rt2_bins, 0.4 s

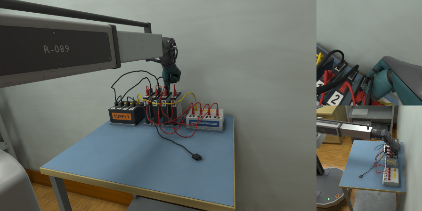R 863 -52 172, -3 11 -99, 100 -1 -3, 1, tips 15 32 122, 16 64 123, 7 32 71, -8 28 65, -17 31 56. Base. Camera 3 -329 386, 88 35 -31, 34 -94 -9

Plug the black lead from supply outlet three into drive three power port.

0 130 128 135 125 127 128 231 124 94 144 122 164 143 127 131 139 127 130 138 128 128 135 128 128 128
